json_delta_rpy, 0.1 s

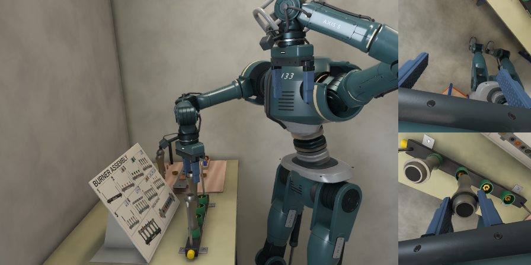R 456 -17 189, 0 0 -100, 18 -98 0, 41. L 290 308 475, 1 0 -100, 0 -100 0, 110. Base. Camera 842 1045 615, -36 -90 -24, -92 39 -8

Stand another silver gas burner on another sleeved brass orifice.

{"right": {"position": {"x": 0.2, "y": 1.5, "z": -2.5}, "grip": 0.28}}
